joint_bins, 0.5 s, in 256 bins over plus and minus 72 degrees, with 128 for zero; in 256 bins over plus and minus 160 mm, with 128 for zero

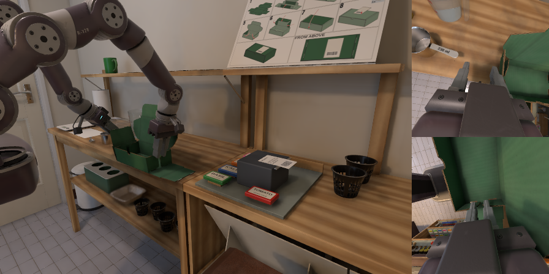R joints -1 45 11 85 -159 -46 75, 500 -119 860, -9 26 -96, 100 1 -8, 17. L joints -5 1 57 102 11 -22 -6, 493 165 898, 68 1 -73, 1 -100 0, 50. Torso joints 664. Base. Camera 10 -759 1134, 73 63 -27, 64 -76 -3

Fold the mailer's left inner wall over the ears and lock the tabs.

128 128 128 128 128 128 128 52 108 142 106 132 176 135 97 135 128 128 128 128
